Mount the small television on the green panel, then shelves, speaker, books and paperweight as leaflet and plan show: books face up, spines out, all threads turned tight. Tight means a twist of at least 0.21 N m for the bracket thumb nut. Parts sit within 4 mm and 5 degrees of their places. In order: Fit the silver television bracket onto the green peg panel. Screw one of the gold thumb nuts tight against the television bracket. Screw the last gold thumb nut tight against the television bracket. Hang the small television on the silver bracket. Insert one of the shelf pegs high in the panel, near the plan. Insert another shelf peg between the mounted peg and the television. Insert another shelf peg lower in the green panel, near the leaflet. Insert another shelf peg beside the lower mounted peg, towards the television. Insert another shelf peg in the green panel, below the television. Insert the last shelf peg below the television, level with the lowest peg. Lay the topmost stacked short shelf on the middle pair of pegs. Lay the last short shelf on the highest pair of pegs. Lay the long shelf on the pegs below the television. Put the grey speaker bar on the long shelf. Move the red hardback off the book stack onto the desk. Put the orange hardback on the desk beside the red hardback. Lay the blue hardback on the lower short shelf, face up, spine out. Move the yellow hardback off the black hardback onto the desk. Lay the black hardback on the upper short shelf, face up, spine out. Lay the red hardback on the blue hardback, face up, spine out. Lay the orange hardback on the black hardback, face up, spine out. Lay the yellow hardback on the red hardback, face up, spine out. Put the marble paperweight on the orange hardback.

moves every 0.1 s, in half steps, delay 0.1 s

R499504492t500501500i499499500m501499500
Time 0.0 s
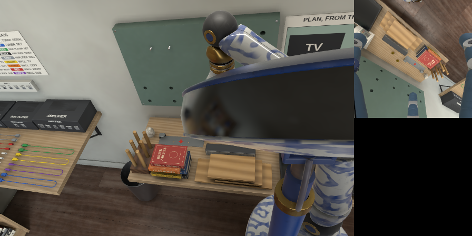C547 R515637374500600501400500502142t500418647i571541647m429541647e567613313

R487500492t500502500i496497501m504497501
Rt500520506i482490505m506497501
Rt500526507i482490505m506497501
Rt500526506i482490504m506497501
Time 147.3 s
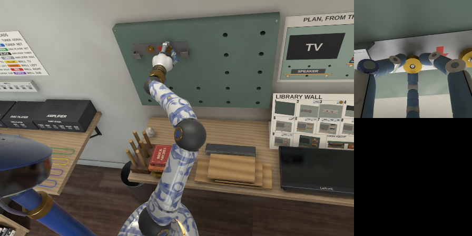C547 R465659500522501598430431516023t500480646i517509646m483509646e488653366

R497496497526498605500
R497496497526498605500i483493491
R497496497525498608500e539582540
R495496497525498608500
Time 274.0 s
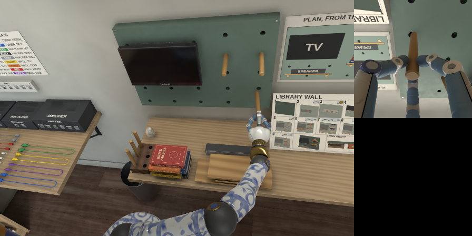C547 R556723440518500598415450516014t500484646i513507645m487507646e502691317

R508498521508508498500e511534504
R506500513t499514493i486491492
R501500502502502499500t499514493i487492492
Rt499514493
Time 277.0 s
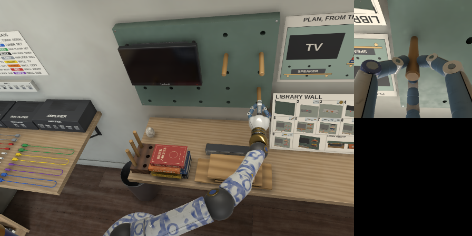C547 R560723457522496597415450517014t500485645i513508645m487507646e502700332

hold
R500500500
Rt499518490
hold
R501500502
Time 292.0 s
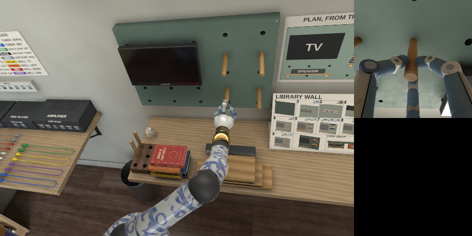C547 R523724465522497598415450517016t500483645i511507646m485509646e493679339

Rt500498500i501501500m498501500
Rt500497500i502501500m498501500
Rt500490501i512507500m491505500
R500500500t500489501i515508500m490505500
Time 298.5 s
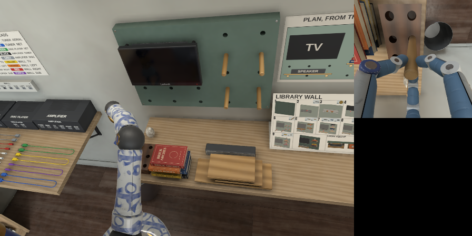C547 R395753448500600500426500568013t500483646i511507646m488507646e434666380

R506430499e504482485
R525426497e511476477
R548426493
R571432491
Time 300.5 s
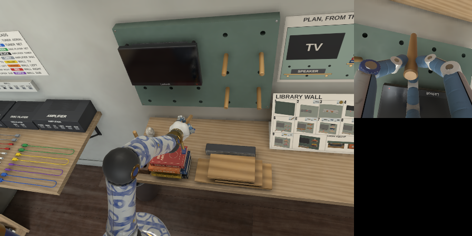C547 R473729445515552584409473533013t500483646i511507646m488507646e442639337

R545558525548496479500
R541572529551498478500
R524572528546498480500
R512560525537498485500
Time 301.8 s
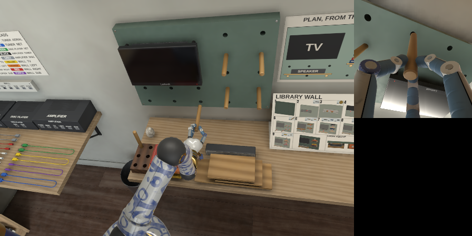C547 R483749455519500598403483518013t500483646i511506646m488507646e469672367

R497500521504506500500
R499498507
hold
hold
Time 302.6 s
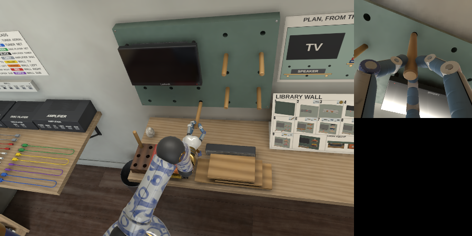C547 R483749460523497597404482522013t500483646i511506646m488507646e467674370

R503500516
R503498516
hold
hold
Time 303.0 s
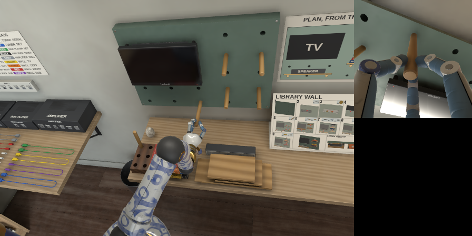C547 R483749463523497597404482522013t500483646i511506646m488507646e467675371

R500500500
hold
R501500502
R503498516
R506500531499500498500
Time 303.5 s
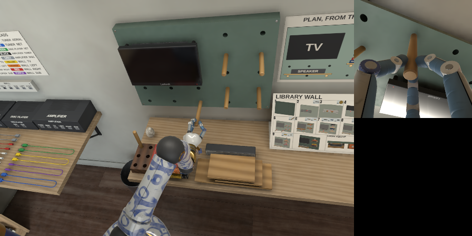C547 R483749463523497597404482522013t500483646i511506646m488507646e467675371

R507500534
R507500530
R504500522
R501500515
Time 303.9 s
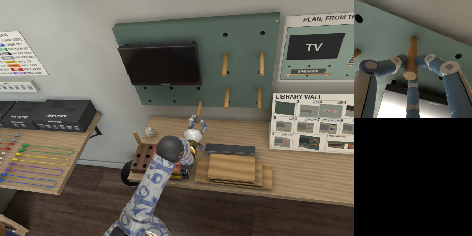C547 R485749470523497597404483522013t500483646i511506646m488507646e466677373

R502498513
R503498512
hold
hold
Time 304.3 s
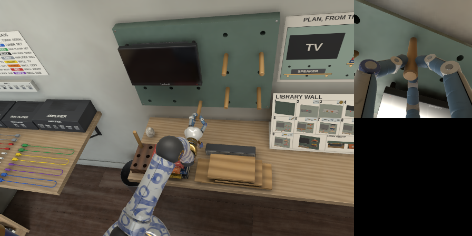C547 R485749472523498597404483522013t500483646i511506646m488507646e466678374

R501502502
hold
hold
hold
R500500500
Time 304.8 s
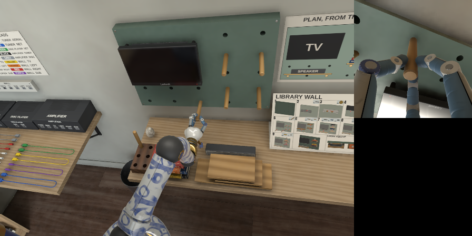C547 R485749472523498597404483522013t500483646i511506646m488507646e466678374

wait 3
Ri481486487m521485485
R502500504t500510496i490493495m510492494
R502498508t500499500i499500500m501500500
R502498510i501500500m499500500
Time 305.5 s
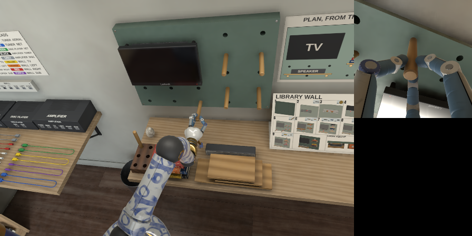C547 R485749472523498597404483522014t500483646i511506646m488507646e466678374

Rt500499500i501501500m499501500
Rt500499499i502501499m498501499
Rt500497500i503501500m497501500
Rt500490500i511506500m490506500
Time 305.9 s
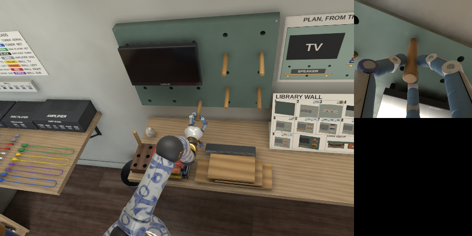C547 R485749473523498597404483522018t500480646i513508646m486508646e466678374

Rt500487500i513507500m488507500
Rt500491500m490506500
Rt500497500i506504500
hold
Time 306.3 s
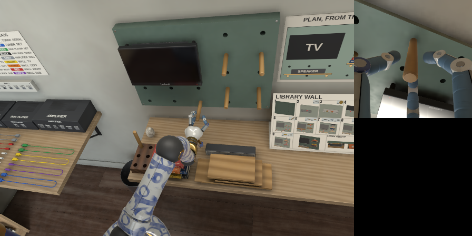C547 R485749473523498597404483522043t500468646i524514646m476514646e466678374

hold
R497500484
R492500460
R489498443
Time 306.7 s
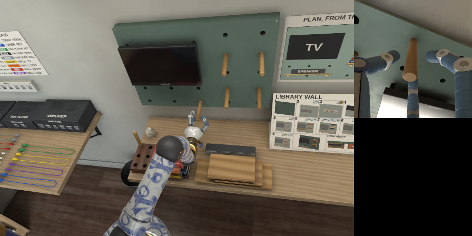C547 R485749472523498597404483522046t500469646i527516646m473515646e466678374

R486496438498500501500
R483488446484500508500
R480476458462500518500
R469466468445502524500
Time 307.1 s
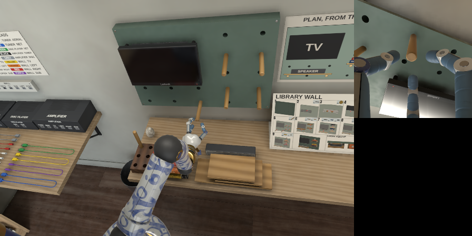C547 R482748460523503597405481523046t500469646i527516646m473515646e465670369

R455462475436504528500
R440462482431508528500
R427462486431510526500
R414464492432510525500
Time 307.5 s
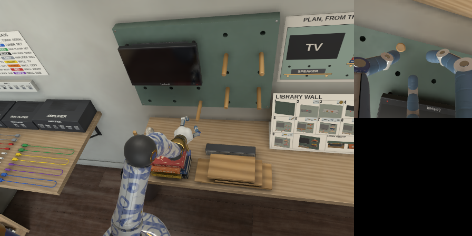C547 R473742454521548585410476536047t500469646i527516646m473516646e448647353

R408468497435508526500
R402470503437510526500
R397476507435512522500
R395484512435514517500
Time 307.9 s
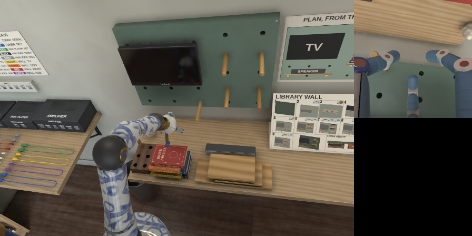C547 R453737452512585552417480552047t500469646i527516646m473516646e429642351

R393492518435514517500
R391500518445512515500
R390508521462506509500
R393516522480502505500
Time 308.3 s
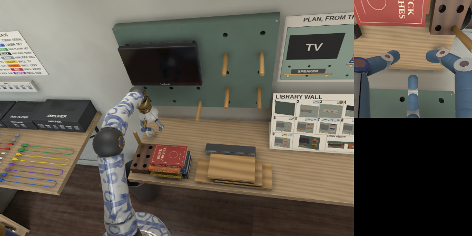C547 R429735453503600509424496565047t500469646i527516646m473516646e422653368

R399524526493502503500
R413530526
R428532525
R445530524
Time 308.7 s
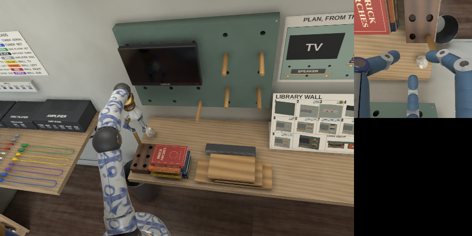C547 R408740458501600500426501567047t500469646i527516646m473516646e414663378

R458526520
R473520513
R487510506
hold
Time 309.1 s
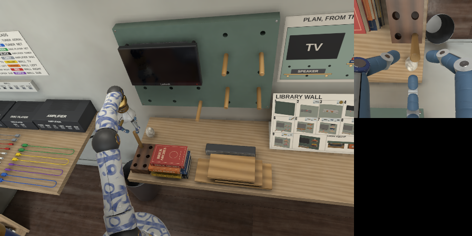C547 R398745462501600499426501567047t500469646i527516646m473516646e410669382

hold
R500516500t500501500i499499500m501499500
R500532500t500504500i497498500m504498500
R500538500
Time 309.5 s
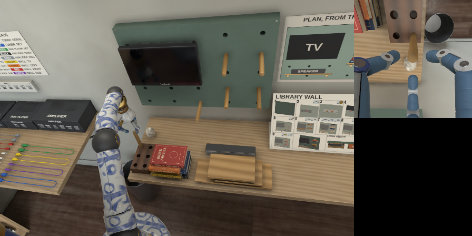C547 R398747462501600500425500567046t500469646i527516646m473516646e409670383

R500534500501500502500t500504500i497498500m504498500
R500530500t500504500i497498500m504498500
R500526500t500504500i497498500m504498500
R499516498t500504500i497498500m504498500
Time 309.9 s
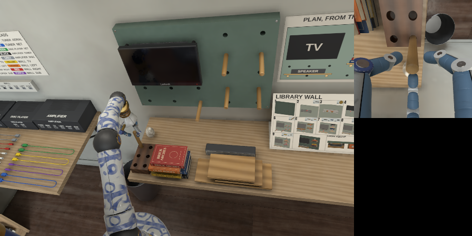C547 R398755462500600500426500567037t500474646i523513646m478513646e409672384

Rt500504500i497498500m504498500
R500500500t500504500i497498500m504498500
Rt500504500i497498500m504498500
Rt500504500i497498500m504497500
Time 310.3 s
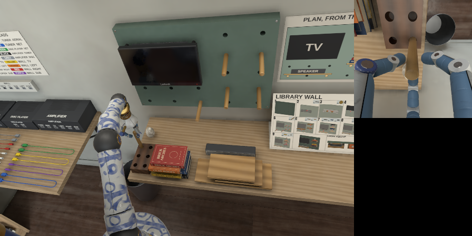C547 R398757462500600500426500567027t500479646i520511646m482511646e409672384

Rt500504500i496498500m504497500
Rt500504500m504497500
Rt500504500i496498500m504497500
Rt500499500i499500500m501499500
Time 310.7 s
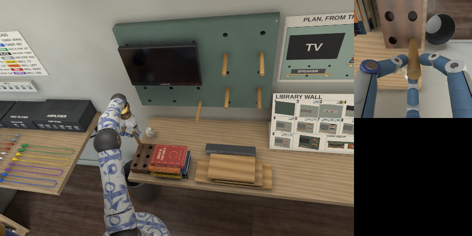C547 R398757462500600500426500567018t500483646i516509646m486508647e409672384

Rt500507496i490495495m510494494
Rt500514492i481489488m519489487
Rt500520489i476486483m524487482
R500494500t500518490i477487484
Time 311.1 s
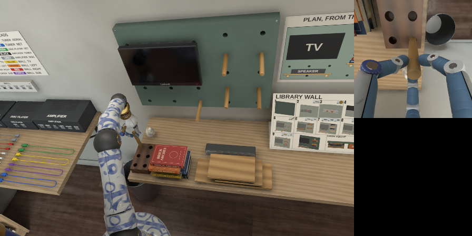C547 R398757462500600500426500567015t500485645i515508646m488506646e409672384

R500472500i477487485m523488484
R500448500
R502434499
R502430499498502501500
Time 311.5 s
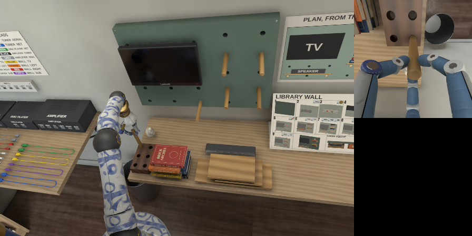C547 R398751462500600500426500567014t500486645i515508645m488506645e410671383

R505434497498512501500
R507440497500528500500
R508460494502548499500
R509482496504562500500
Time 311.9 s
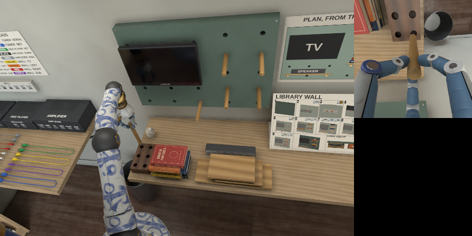C547 R399737462499600500433500574014t500486645i515508645m488506645e410668381

R511494495515566499500
R511498495527564501500
R508500494537560503500
R508504494544556504500
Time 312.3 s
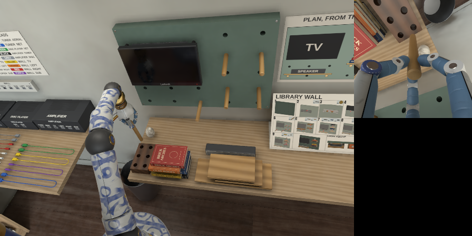C547 R401735461501599511474490596014t500486645i515508645m488506645e408660374

R510508493545554505500
R508508494546552509500
R510512498547550515500
R508514498549548519500
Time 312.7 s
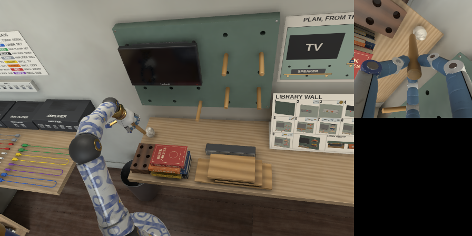C547 R403737461508591540516459590014t500486645i515508645m488506645e404649360

R509518500549546523500i477486485m523489485
R507520501550544527500
R508520503550542530500
R506518504550538531500
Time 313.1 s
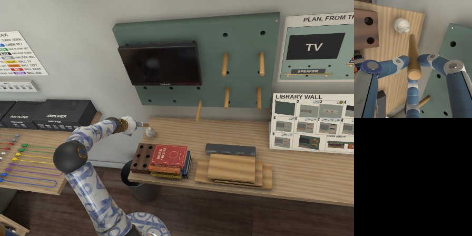C547 R405740462512574566553439559014t500486645i515508645m489506645e394648353

R508518507552534535500
R507520510555530536500
R508524512555524532500
R507526514554516525500
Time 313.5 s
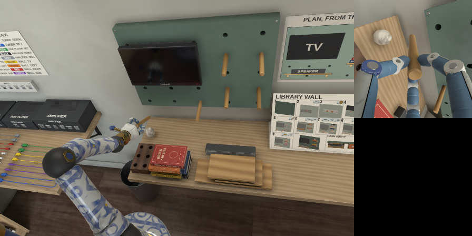C547 R407743464516548586580442517014t500486645i515508645m489507645e382655355

R506524517553508513500
R505524520549502501500
R501520517541500494500
R502516514530500493500
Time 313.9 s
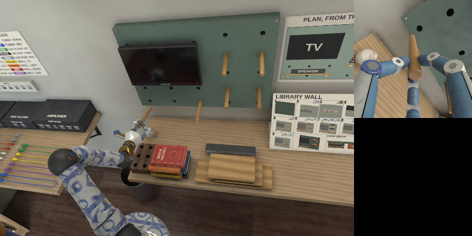C547 R409747468519515597587451491014t500486645i515508646m489507645e374671366

R502510508517500494500
R499506503
R498502501502500499500
hold
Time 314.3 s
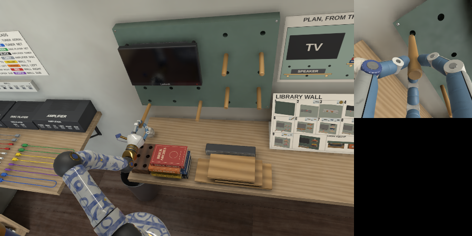C547 R409749470520501598585450483014t500486645i515508646m489507645e370681371

R499500503502500499500
R499502512506500499500
R497504521510500498500
R496502515
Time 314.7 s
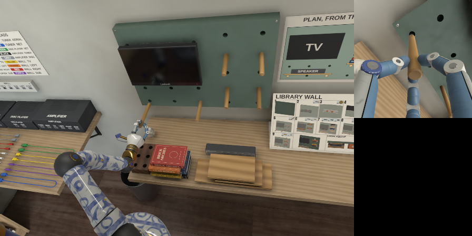C547 R409749471520498598585450482014t500486645i515508646m489507645e370683372

R498500505
R500498500
hold
hold
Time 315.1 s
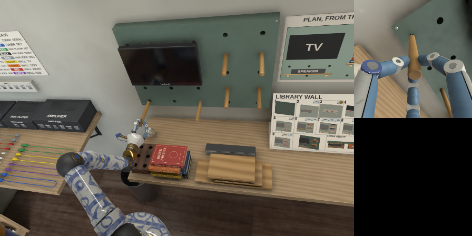C547 R408750473520496598584450481014t500486645i515508646m489507645e370685373

R501500502i476487484m522489486
R503502505
R505502511e497510504
R504500514
R502500514
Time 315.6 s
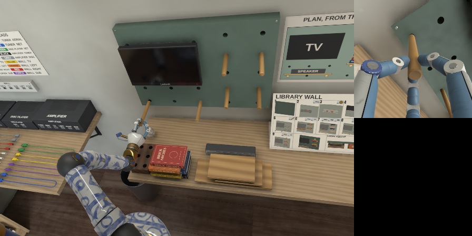C547 R409750475520496598584450481014t500486645i515508646m489507645e370687373

R503500516
hold
R501498502
R500498500
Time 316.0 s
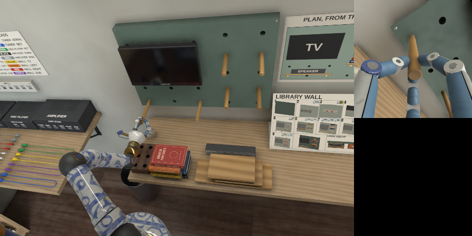C547 R410750478520496598584450481014t500486645i515508646m489507645e371688375

hold
R501500502
R503500516
R506500531
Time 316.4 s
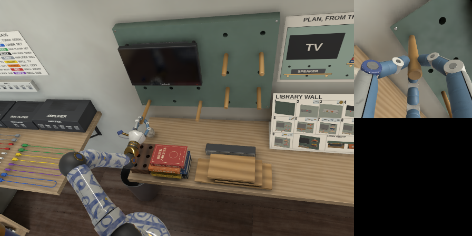C547 R410750478520496598584450481014t500486645i515508646m489507645e371688375

R507498534
R507498530
R506500522
R503500516
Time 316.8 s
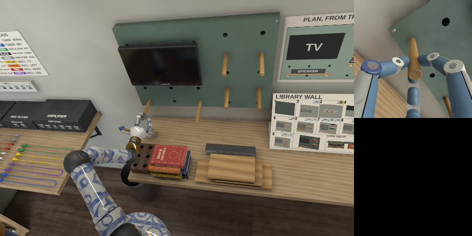C547 R411750485520496598584450481014t500486645i515508646m489507645e373690378

R502498513
R502498510
Rt501516492i475486483
hold
